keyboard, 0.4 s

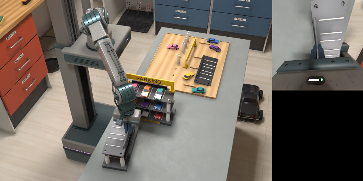R -78 1101 945, 0 100 0, -98 0 22, 4. Base. Camera 2041, -3 67 74, 100 4 0

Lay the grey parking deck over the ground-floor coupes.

> d2 f7 s1 x4
